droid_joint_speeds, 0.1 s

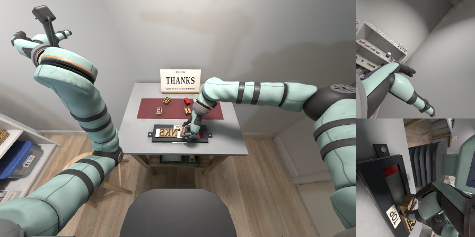R joints 84 49 -81 100 147 -75 -120, 411 -24 46, 13 59 -79, -99 1 -16, 21, tips 14 16 105, 14 63 106, 6 37 53. L joints 50 8 4 134 89 112 -117, 512 334 369, 98 21 -3, 21 -98 0, 81, tips 13 10 103, 18 -89 104, 3 -89 105. Torso joints 193. Base. Head 0 45. Camera 171 0 500, 56 0 -83, 0 -100 0

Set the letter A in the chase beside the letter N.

[-0.05, -0.03, -0.01, 0.01, -0.08, 0.05, 0.00, 0.92, -0.015, -0.008, -0.009, 0.000, 0.000, 0.000, 0.000, 0.000, 0.000, 0.00, -0.01, -0.01, 0.00, -0.01, 0.00, -0.01, 0.00, 0.000, 0.000, 0.000, 0.000, 0.000, 0.000, 0.000, 0.000, 0.000, 0.000, 0.000, 0.000, 0.00, 0.00, 0.00]
